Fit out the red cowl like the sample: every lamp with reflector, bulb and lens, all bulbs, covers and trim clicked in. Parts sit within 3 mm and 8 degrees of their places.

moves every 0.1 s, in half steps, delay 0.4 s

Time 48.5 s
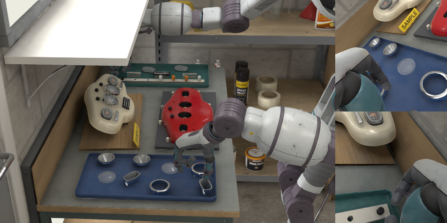C528 R444719747501600500431501428010t524537634i526580636m508554593e570659760 L514711551500600500588500452041t522484653i521400655m508446593e645674515

R504530494
R502520498
hold
hold
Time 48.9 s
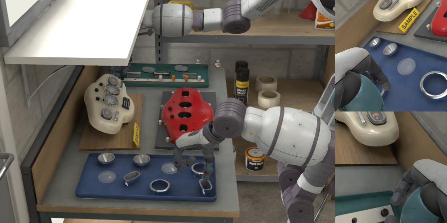C528 R446721745501600500431500428010t524537634i526580636m508554593e572661760 L514711551500600500588500452041t522484653i521400655m508446593e645674515

hold
Rt500504500i500497500
R498502500t500506500i500495500
hold
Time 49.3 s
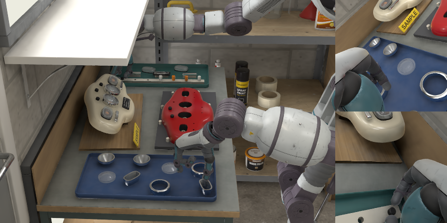C528 R446725744500600500431500428010t524537633i526580635m508554593e572662759 L514711551500600500588500452041t522484653i521400655m508446593e645674515

Ri500496501
R500502500t500497500i501496501
Ri501496501
Ri500495500
Ri500495500
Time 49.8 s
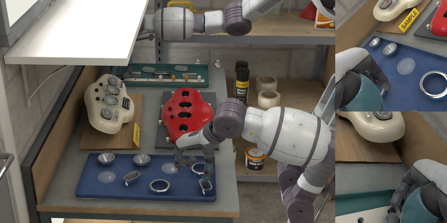C528 R446725744500600500431500428003t524542633i527575635m508554593e572662759 L514711551500600500588500452041t522484653i521400655m508446593e645674515

Rt500501500i499500500
Rt500504499i500500499m500500499
R502498500t500505498i500499499m500499496
R500494500
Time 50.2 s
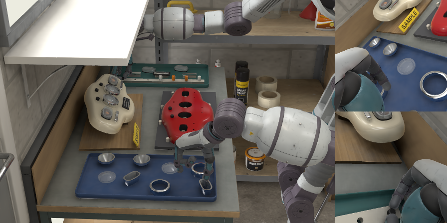C528 R446724744500600500431500428003t524539633i527570635m508554593e572662759 L514711551500600500588500452041t522484653i521400655m508446593e645674515

R498486500i501497499m500500496
R500480500t501503499m500500496
R500476500m500500496
R500478500i500497499m500500496
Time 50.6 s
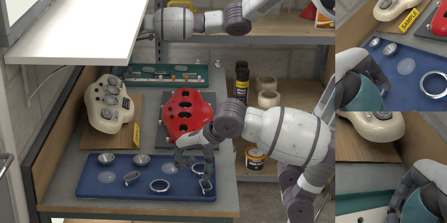C528 R446724744500600500431500428001t524541633i527570635m508554592e572662759 L514711551500600500588500452041t522484653i521400655m508446593e645674515

R500480500m500500496
R500488500
R500494500m500501497
R500498500
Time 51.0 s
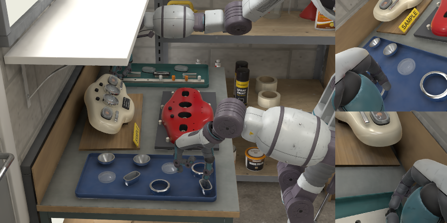C528 R446721744500600500431500428000t524541633i528570635m508554586e572662760 L514711551500600500588500452041t522484653i521400655m508446593e645674515

hold
hold
R514492493
R531480486
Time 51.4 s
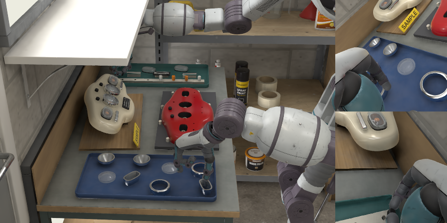C528 R446718744500600500431500428000t524541633i527570635m508554582e572661761 L514711551500600500588500452041t522484653i521400655m508446593e645674515

R554466474
R569458460
R578460449
R578466439
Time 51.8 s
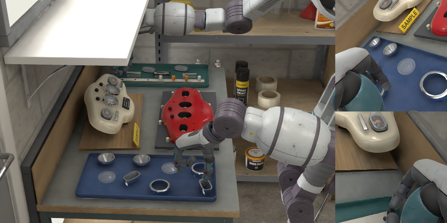C528 R448717743500600500431500428001t524541633i527570635m508555581e573661761 L514711551500600500588500452041t522484653i521400655m508446593e645674515

R577476429
R571484423498498500500
R568492416
R564496414
